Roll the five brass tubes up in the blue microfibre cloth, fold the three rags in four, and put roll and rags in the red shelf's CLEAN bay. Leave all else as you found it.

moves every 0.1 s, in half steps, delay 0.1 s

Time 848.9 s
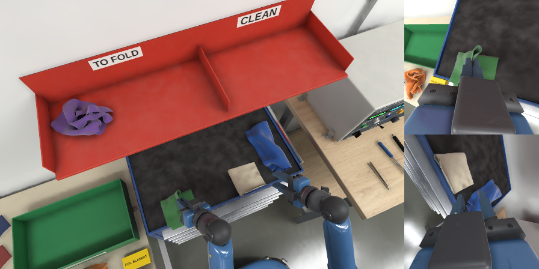C564 R566721311451566557490430571036e617729216 L478732291441564549580540544006e518727190

hold
hold
hold
hold
hold
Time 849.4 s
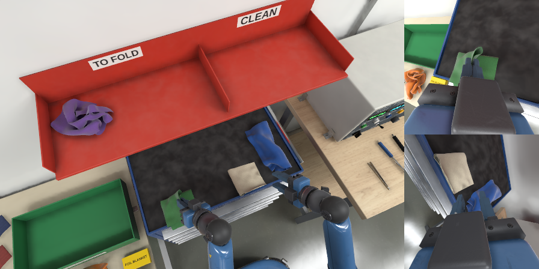C564 R566721311451566557490430571036e617729216 L478732291441565549581540544005e518727190

hold
hold
hold
hold
L500500500500502500500
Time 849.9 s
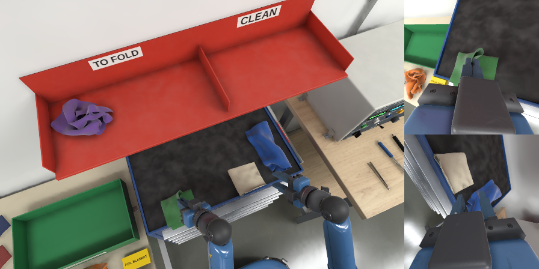C564 R566721311451566557490430571036e617729216 L478732291441564549580540544006e518727190

hold
hold
hold
hold
hold
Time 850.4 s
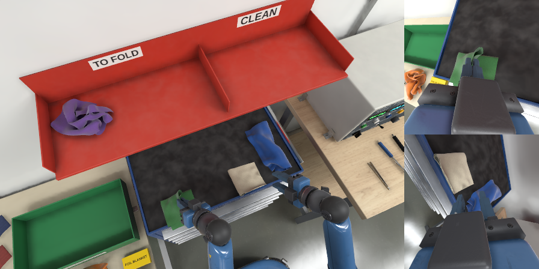C564 R566721311451566557490430571036e617729216 L478732291442564549581540543005e518727190

hold
hold
hold
hold
hold
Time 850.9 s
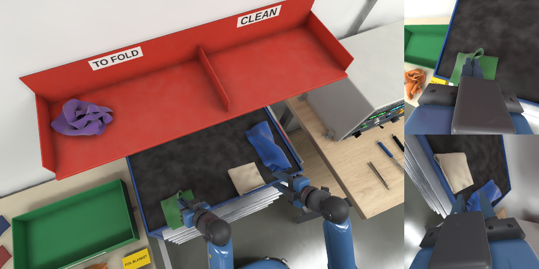C564 R566721311451566557490430571036e617729216 L478732291442564549581540543006e518727190

hold
hold
hold
L508506503498500504500
L516512505497500508500
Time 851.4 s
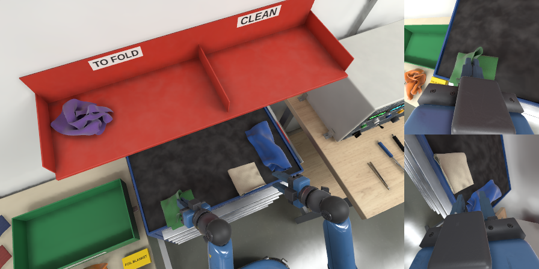C564 R566721311451566557490430571036e617729216 L478732291441564549581540543005e518727190

L523520508495500512500
L529526511493500517500
L529530511493500517500
L525532510493500513500
L519528506495500509500
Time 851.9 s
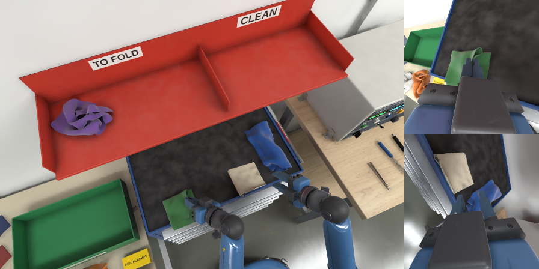C564 R566721311451566557490431571036e617729216 L485739294433558546574553541005e520727190

L514520505497500506500
hold
L502502500
hold
hold
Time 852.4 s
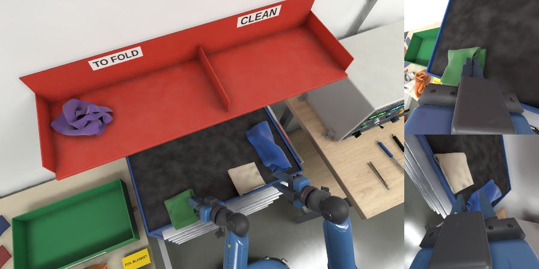C564 R566721311451566557490430571036e617729216 L487742295431557544572557539006e521727191

hold
hold
hold
hold
hold
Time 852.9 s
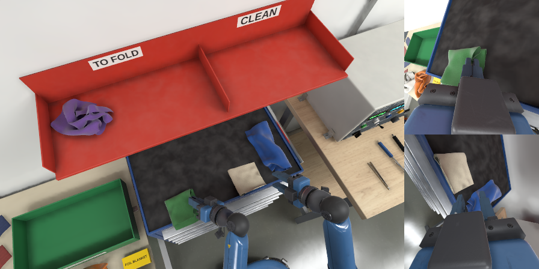C564 R566721311451566557490430571036e617729216 L487743295431557544572557539005e521727191

hold
hold
hold
hold
L500500500500500502500
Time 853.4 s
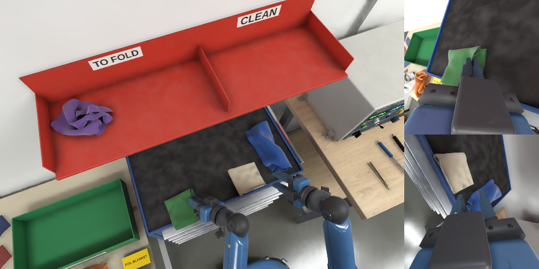C564 R566721311451566557490430571036e617729216 L487743295431557544572557539006e521727191

hold
hold
hold
hold
hold
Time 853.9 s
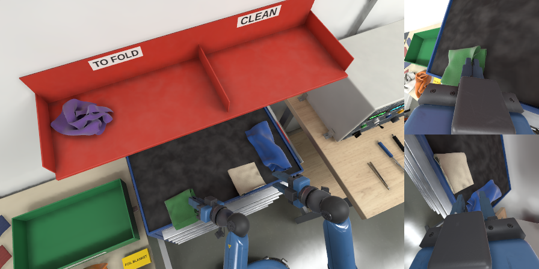C564 R566721311451566557490430571036e617729216 L487743295430556544572558539006e521727191

hold
hold
hold
hold
hold
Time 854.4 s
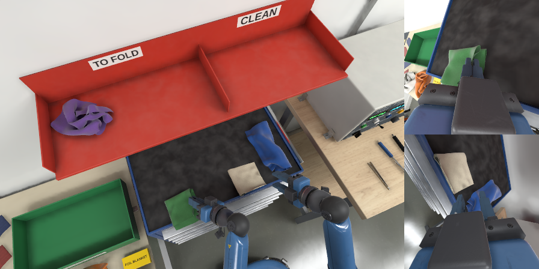C564 R566721311451566557490430571036e617729216 L487743295430556544572558539005e521727191

hold
hold
hold
hold
hold
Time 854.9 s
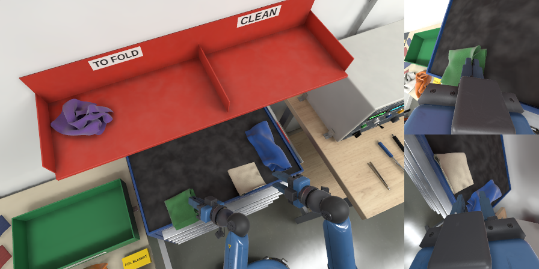C564 R566721311451566557490430571036e617729216 L487743295430556544571558539006e521727191

hold
hold
hold
hold
hold
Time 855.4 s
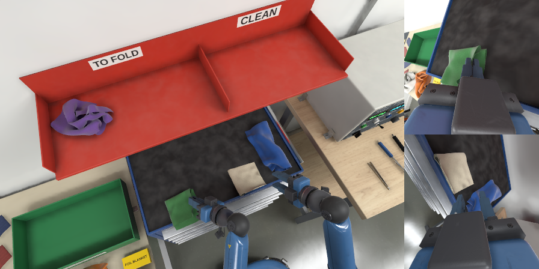C564 R566721311451566557490430571036e617729216 L487743295430556544572558539005e521727191

hold
hold
hold
hold
hold
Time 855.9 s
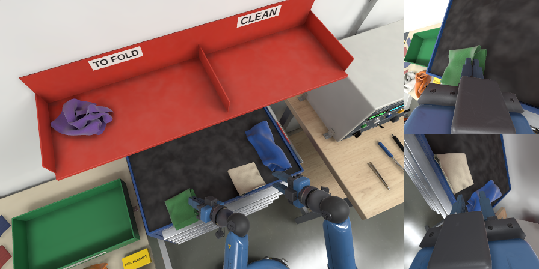C564 R566721311451566557490430571036e617729216 L487743295430556544572558539005e521727191

hold
hold
hold
hold
hold
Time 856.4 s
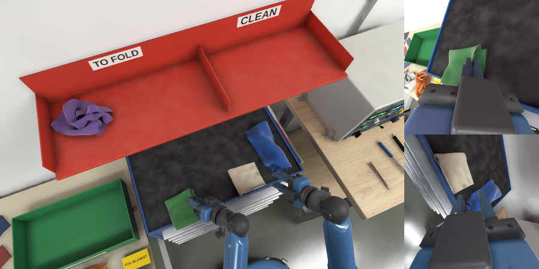C564 R566721311451566557490430571036e617729216 L487743295430556544572558539006e521727191

hold
hold
hold
hold
hold
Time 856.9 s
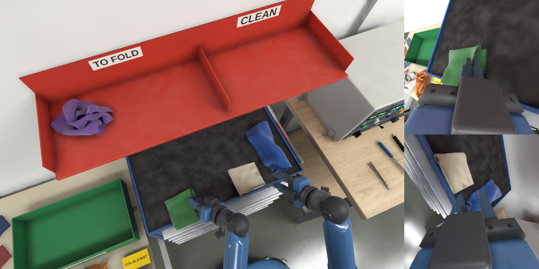C564 R566721311451566557490430571036e617729216 L487743295430556544572558539006e521727191

hold
hold
hold
hold
hold
